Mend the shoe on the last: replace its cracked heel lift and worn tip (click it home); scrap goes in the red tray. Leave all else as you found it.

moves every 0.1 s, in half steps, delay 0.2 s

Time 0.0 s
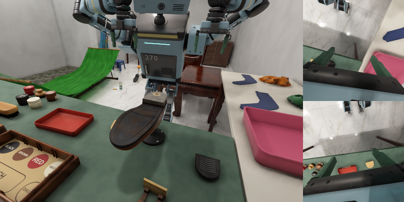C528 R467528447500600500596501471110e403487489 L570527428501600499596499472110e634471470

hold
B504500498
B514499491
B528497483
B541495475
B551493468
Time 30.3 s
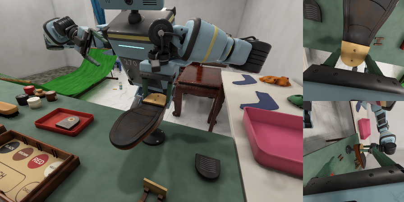C528 R447533417581550469547413483110e351528488 L508558364500600500407500536074e583521370

hold
hold
L500496500
L501482498
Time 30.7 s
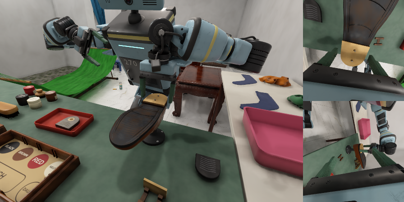C528 R447532417581550469547413483110e351528488 L508558364500600500407500536093e583521370

L506468494
L525462475
L546462455
L562472438
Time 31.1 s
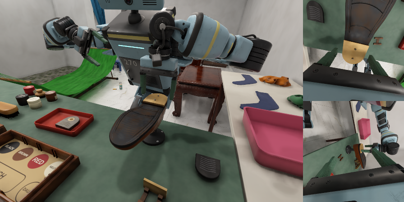C528 R447532417581550469547413483110e351528488 L509554363500600500407500536093e583519370

L572484428e539496524
L579498425e540500527
L579510425e535502524
L575526427498498499500
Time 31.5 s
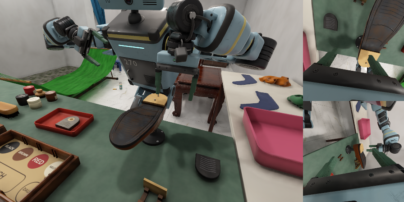C528 R447532417581550469547413483110e351528488 L523548349500600501407500536093e590519375

L571540430
L565558438
L556572444
L547586457
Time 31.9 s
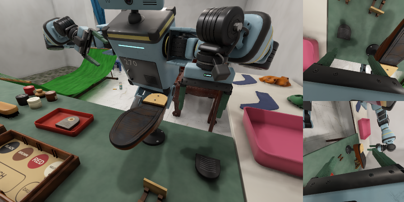C528 R447532417581550469547413483110e351528488 L540557333500600501406500535093e597521381

L536594468
L524596477498498499500
L515592485
L508574493
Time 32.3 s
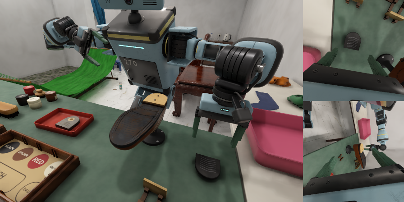C528 R447532417581550469547413483110e351528488 L548576325500600501406500534093e599525382

L504550497
L500524500
L499508502
hold
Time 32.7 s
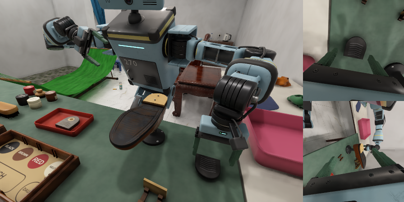C528 R447532417581550469547413483110e351528488 L549588324500600500406500534093e599528382

hold
L494514499
L490530497
L492536498
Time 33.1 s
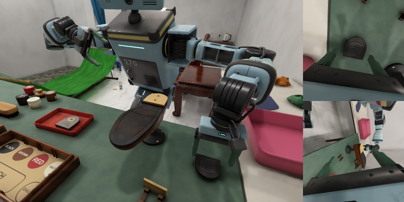C528 R447532417581550469547413483110e351528488 L549588324500600500406500534093e599528383

L496532500
L499520502
hold
hold
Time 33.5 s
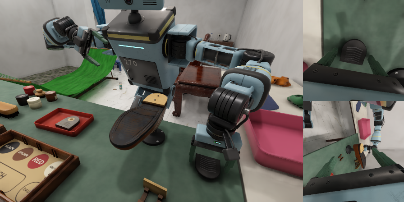C528 R447533417581550469547413483110e351528488 L548595324500600500406500534093e598530381

L500500500500500500460
L500500500500500500460
L500500500500500500460
L500500500500500500460
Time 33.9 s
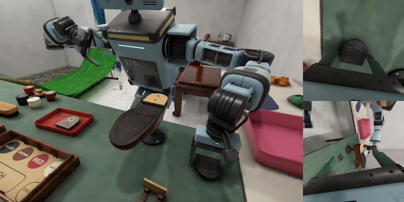C528 R447532417581550469547413483110e351528488 L548595324500600500406500534084e598530381

L500500500500500500490
L500500500500500500490
L500500500500500500490
L500500500500500500490
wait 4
L500486500
L498474499500496500500
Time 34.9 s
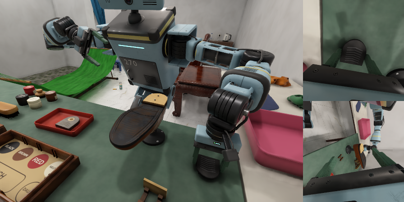C528 R447532417581550469547413483110e351528488 L548595324500600500406500534070e598530381

L498468499500484500500e503484502
L500470500500474500500
L500468500500468500500
L499468502500464500500
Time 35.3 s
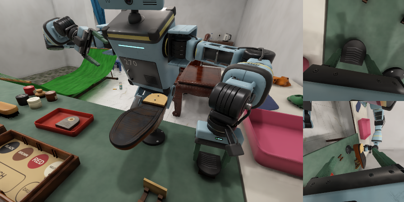C528 R447532417581550469547413483110e351528488 L548589324500600500403500524070e598527382

L496466503500462500500
L496466503501462498500
L496466503501462498500
L495466504500462500500
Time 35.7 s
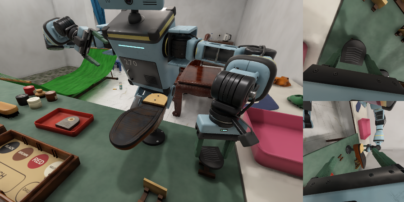C528 R447533417581550469547413483110e351528488 L547583324500600500400500500070e599526382

L494466506500462500500
L494466506500464500500
L493468505501464498500
L493468505501462498500
